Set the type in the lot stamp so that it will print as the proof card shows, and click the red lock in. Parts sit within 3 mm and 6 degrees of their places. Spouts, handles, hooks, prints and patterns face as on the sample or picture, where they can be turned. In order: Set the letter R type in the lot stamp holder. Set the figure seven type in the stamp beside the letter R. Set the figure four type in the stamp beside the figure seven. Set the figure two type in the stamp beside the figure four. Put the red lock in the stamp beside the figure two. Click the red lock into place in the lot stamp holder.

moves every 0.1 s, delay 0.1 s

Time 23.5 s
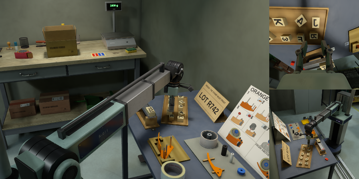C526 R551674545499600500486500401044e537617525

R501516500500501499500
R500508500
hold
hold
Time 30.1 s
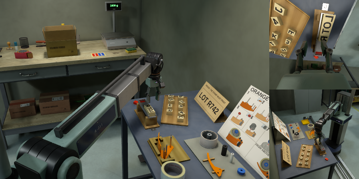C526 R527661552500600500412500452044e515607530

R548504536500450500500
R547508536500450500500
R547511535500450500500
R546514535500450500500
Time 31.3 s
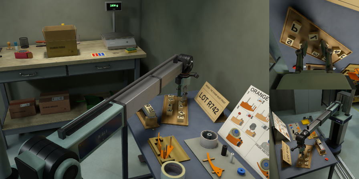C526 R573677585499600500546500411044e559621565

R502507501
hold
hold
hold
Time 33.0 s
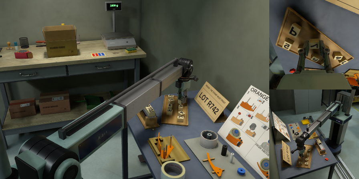C526 R572681586500600500550500413032e558624565

R456464475500471496500
R451469473500465496500
R449474472499463495500
R449479472499461495500
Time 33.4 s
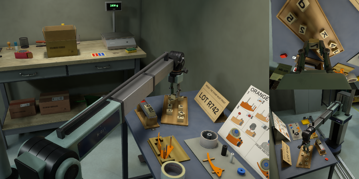C526 R558668578505600501574497432032e542613556

R448482472498460494500
R449486471498460494500
R448489471497460494500
R448492471497461494500
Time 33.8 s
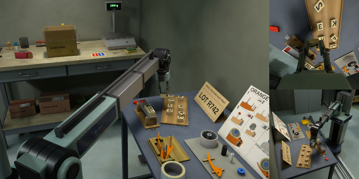C526 R540661568510599503596491474032e522607545

R449497472496463494500
R454505475496470495500
R462511479497478496500
R474515486498487498500
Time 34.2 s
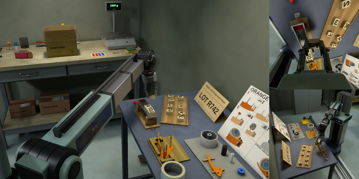C526 R522660559516599505597483518032e503607533

R486515492
R494511497
hold
hold
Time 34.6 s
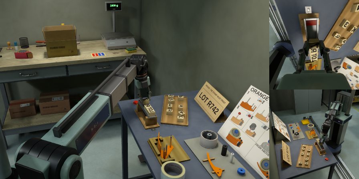C526 R515665555517598505594482529032e496611529

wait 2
R501501499
R501503498501500501500
R501505497502500501500
R501506497503499501500
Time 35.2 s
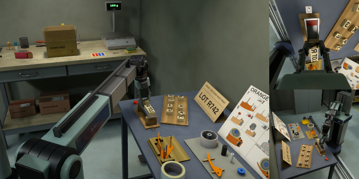C526 R515665555517598505594482529032e496612529

R501506497
R501506497501499501500
R499505497500500503500
R500504498499500506500
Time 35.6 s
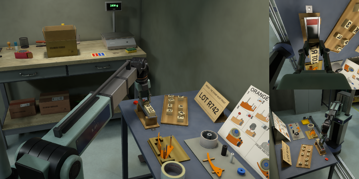C526 R515667553516598508594482529032e497614526

R501505498498500509500
R503504498497500511500
R503504498497500510500
R504504498497500509500
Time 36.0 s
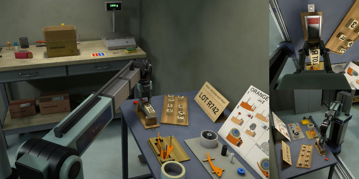C526 R516669553507600506595491530032e501614527

R503504498
R502505499499500502512
hold
hold
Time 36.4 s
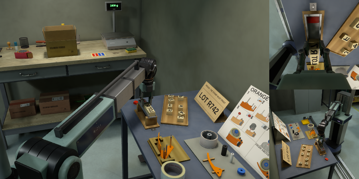C526 R517669552499600504596500530032e507614528

hold
hold
hold
hold
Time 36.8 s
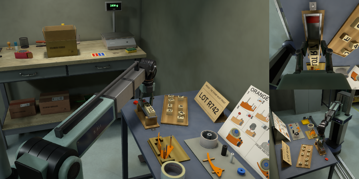C526 R517670552499600503596500530044e506615528

hold
R502490500
R507481501500502500500
R519473501499510501500
R532473502499521501500
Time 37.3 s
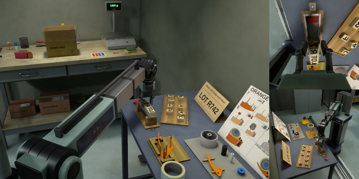C526 R517668552499600504596500529044e507613528

R545480502499534501500
R551488502499543501500
R554498503498548501500
R555505503498550500500
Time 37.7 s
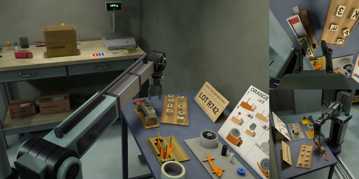C526 R531660553499600503600501495044e519606530

R555511503498551500500
R554516502499551500500
R553523502499548500500
R550529502499544500500
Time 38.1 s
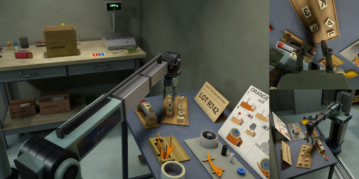C526 R550663554499600501579501439044e536609532

R542535502499534499500
R533537502499523499500
R520532501500512499500
R510525501
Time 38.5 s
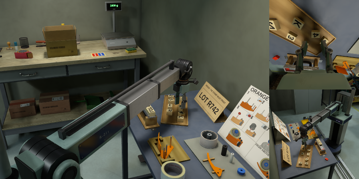C526 R565674554500600500545500411044e550618534

R504514500
R501507500500500500500
hold
hold
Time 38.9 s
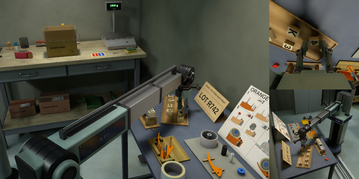C526 R568681554500600500541500409044e553624534

hold
R500506500
R500512500
R500515500
R500512500500500500460
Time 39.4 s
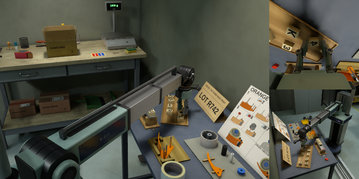C526 R568682554500600500541500409044e553626534

R500507500500500500460
R500503500500500500460
R500501500500500500460
hold
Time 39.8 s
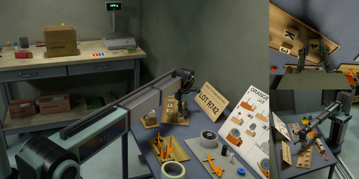C526 R568686554500600500541500409032e553628535

hold
R499499500
R497492500
R492482501500498500500
R481471502500491499500
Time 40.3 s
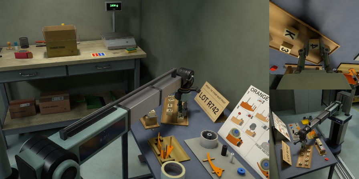C526 R568684554500600500541500409032e552628534

R468464503501481498500
R457462504501470496500
R450465505500461495500
R448470506499456494500
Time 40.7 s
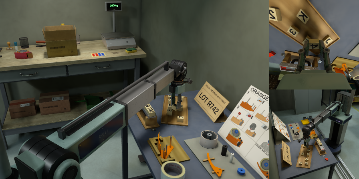C526 R556672555503600501562499422032e543618534

R446474506499454494500
R445478506498453493500
R445481505497453493500
R445486506496453493500
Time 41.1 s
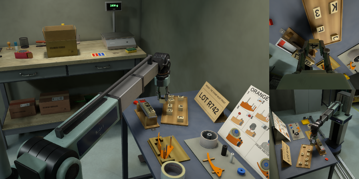C526 R538663558510599503594492466032e522610534

R446490506496455493500
R451498506496462494500
R458506504497470495500
R471513503498482498500
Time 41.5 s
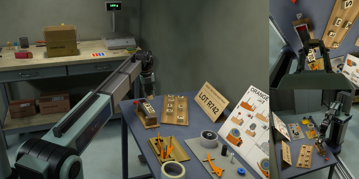C526 R519660560516599505597483517032e502607534

R482516502499491499500
hold
R497506500
hold
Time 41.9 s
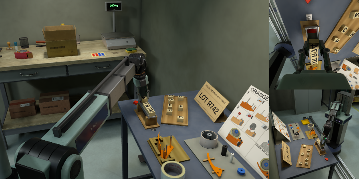C526 R513665561517598505594482529032e494611534

hold
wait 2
R501502499
R501504498
R502506497
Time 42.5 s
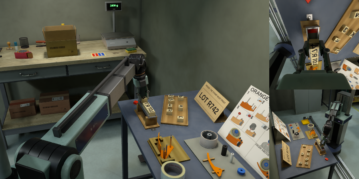C526 R513665560517598505594482529032e494612534

R502506497
R501506497500500501500
R499504497500500503500
R499504498499500505500
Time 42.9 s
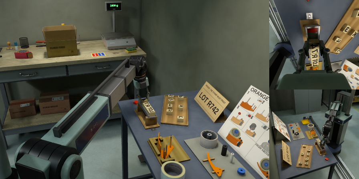C526 R513668559517598505594482529032e495613533

R501503498498500508500
R503504498497500510500
R503504497497500510500
R504504498497500509500
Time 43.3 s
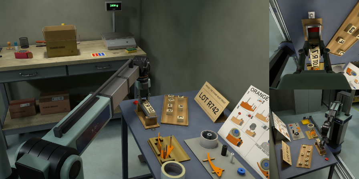C526 R514669559507600503595492529032e499614534

R503504498498500507500
R502503499499500504512
R501503500
hold
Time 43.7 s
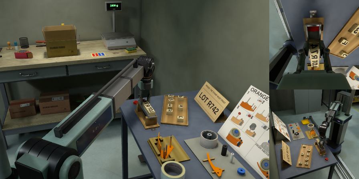C526 R515670558499600501596500529032e505615535

hold
hold
hold
R502491502
R505482505
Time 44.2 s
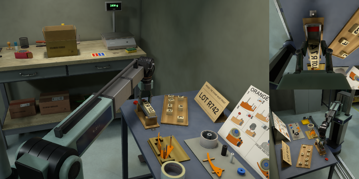C526 R515670558499600501596500529044e505615535

R517473515
R531472526499499500500
R546480538499498500500
R556491546499496500500
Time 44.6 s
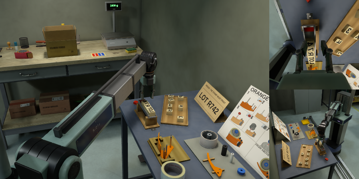C526 R520663562500600501596500529044e509609539

R560504549500496500500
R561514550500496500500
R558525547500497499500
R552533544500497499500
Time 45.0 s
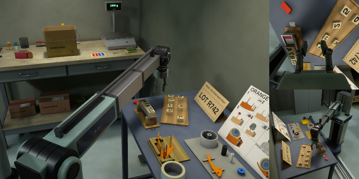C526 R540662578499600500594501533044e529608556

R542539534
R530538525501498500500
R517533514
R508524507
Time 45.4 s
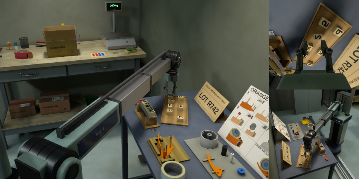C526 R556674591500600500593501536044e544618570

R503515502
hold
hold
hold
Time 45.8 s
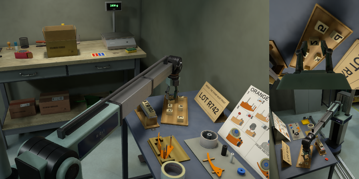C526 R558681593500600500593500537044e546624571

R500506501
R500512501
R500514501
R500512501499500500460
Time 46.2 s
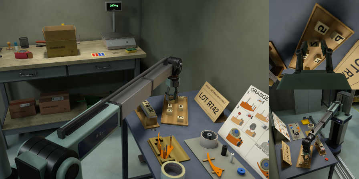C526 R558683593500600500593500537044e546626571

R500507500499500500460
R500504500500500500460
R500501500500500500460
hold
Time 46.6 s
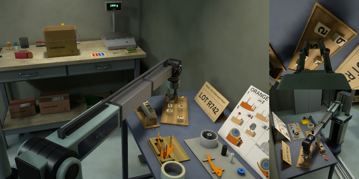C526 R558686593500600500593500537032e546629572

hold
R500499499
R497493498
R493484495500500499500
R482474490501501498500
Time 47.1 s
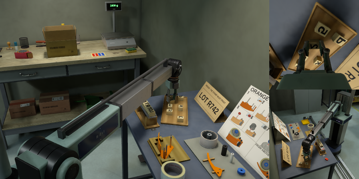C526 R558685593500600500593500537032e546628572

R470468483501501497500
R457465476502502496500
R449465470502503494500
R444468466502503493500
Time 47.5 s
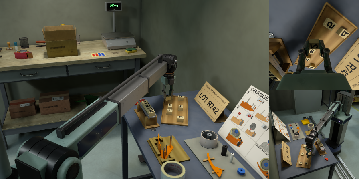C526 R549675588503600501593497536032e535619566

R441471465502503493500
R441477465502503493500
R443482467502503494500
R449490470502503495500
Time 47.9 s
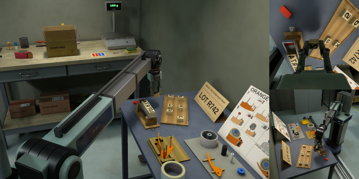C526 R529665577512599503594488532032e512611552

R458498475501502496500
R471505483501501498500
R484510490
R493509496
